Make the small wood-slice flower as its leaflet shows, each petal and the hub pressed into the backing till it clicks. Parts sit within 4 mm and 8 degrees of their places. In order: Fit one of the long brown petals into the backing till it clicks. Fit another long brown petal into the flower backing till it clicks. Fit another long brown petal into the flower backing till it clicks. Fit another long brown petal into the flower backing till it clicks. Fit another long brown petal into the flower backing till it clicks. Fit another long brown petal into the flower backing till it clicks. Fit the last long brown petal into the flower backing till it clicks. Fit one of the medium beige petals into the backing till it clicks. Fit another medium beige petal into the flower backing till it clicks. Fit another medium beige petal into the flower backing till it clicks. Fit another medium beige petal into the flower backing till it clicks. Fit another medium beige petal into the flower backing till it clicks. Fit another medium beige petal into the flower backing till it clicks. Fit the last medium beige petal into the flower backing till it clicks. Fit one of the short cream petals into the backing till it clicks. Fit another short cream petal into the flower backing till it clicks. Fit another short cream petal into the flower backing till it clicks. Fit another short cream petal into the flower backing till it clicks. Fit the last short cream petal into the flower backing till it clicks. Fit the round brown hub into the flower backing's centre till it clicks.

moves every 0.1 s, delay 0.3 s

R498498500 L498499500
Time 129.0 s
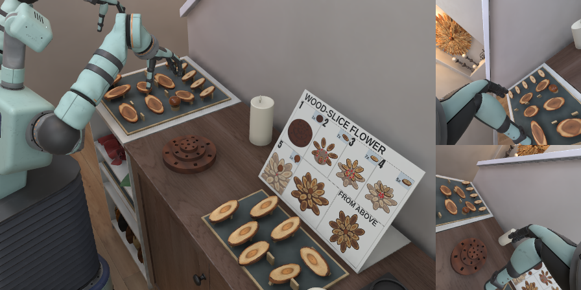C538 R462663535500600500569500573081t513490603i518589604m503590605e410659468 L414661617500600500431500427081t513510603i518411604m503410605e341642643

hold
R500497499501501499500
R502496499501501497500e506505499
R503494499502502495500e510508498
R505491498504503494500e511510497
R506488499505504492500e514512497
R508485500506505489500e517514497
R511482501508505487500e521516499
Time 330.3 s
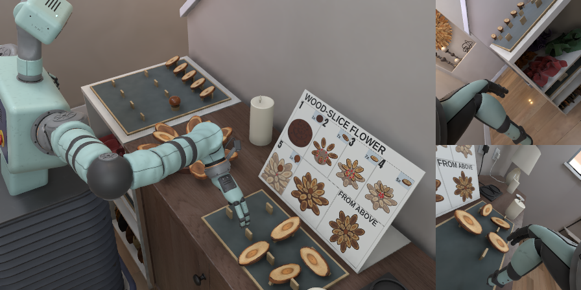C538 R513721461516599505545497411071t513498605i518581605m504580605e441660432 L327749660501600500415501448081t513510603i518411604m503410605e265707590

R504517488
R500513496
R499505500
R499500500500500499500
hold
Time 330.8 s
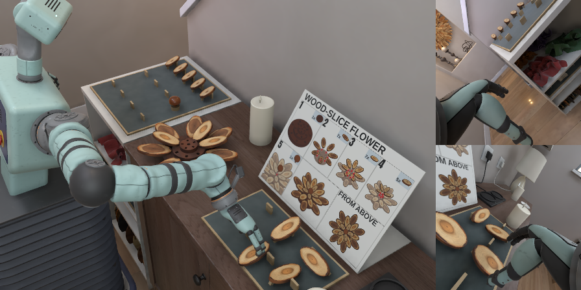C538 R518729450521598506553494416071t513498605i518581605m504580605e437660430 L328750660501600500415501448081t513510603i518411604m503410605e265707590

hold
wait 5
R498498501
hold
hold
hold
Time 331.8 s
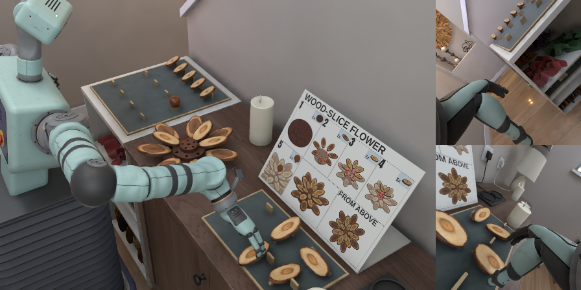C538 R518729450521597506553494416071t513498605i518581605m504580605e437660430 L327750660501600500415500448081t513510603i518411604m503410605e265707590

R502507501500500501500t500505500i500493500m500495500
R504515502500500502500
R504517502500500502500t500505500i500493500m500495500
R504517501t500504500i500494500m500495500
R502513501t500504500i500494500m500495500
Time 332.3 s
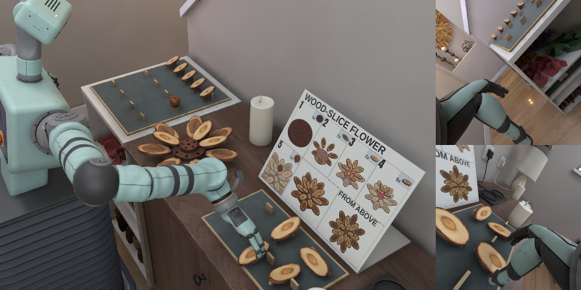C538 R519733450520598506553495416063t513501605i518576605m504577605e440661431 L327750660501600500415501448081t513510603i518411604m503410605e265707590

R501508500500500500500t500504500i500494500m500495500
R500503500t500504500i500494500m500495500
Rt500504500i500495500m500495500
Rt500504500i500495500m500495500
Rt500504500i500495500m500495500
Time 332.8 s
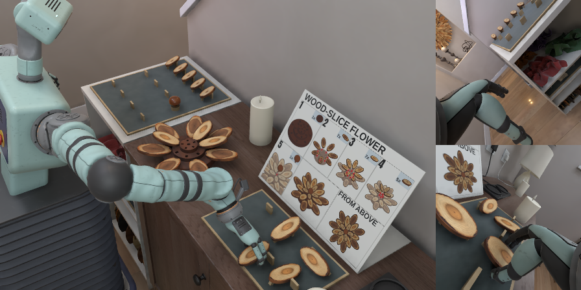C538 R521740451519598506553495416049t513507605i518567605m504570605e445661434 L328749660501600500415501448081t513510603i518411604m503410605e265707590

Rt500499500i500501500m500495500
Rt500499500m500495500
Rm500495500
Rt500511499i499493499m500498499
Rt501522497i499486498m500496499
